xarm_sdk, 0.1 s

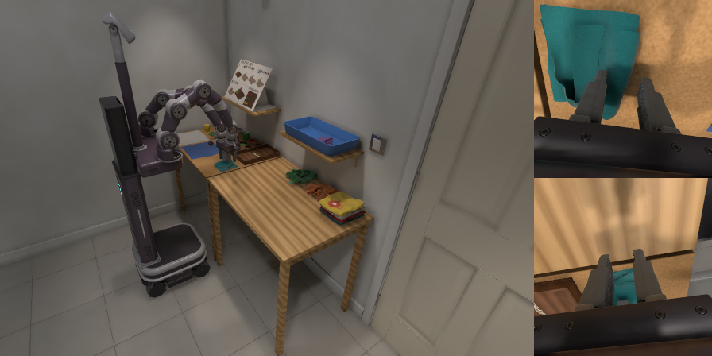R 423 -198 123, 1 10 -99, -100 1 -1, 27. L 459 4 42, -1 -4 -100, 4 100 -4, 39. Base. Camera -309 -1673 951, 48 72 -50, 83 -55 2
right.set_servo_cartesian([423.2, -198.3, 122.7, -179.5, 5.9, -90.6])
right.set_gripper_position(243)
left.set_servo_cartesian([458.7, 4.1, 41.5, -177.5, -0.4, 177.4])
left.set_gripper_position(354)
base.move(0.0, 0.0, 0.0)

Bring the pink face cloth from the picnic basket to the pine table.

right.set_servo_cartesian([423.3, -198.4, 122.7, -179.5, 5.9, -90.6])
left.set_servo_cartesian([459.5, 5.3, 25.6, -176.3, -0.4, 176.7])
left.set_gripper_position(356)
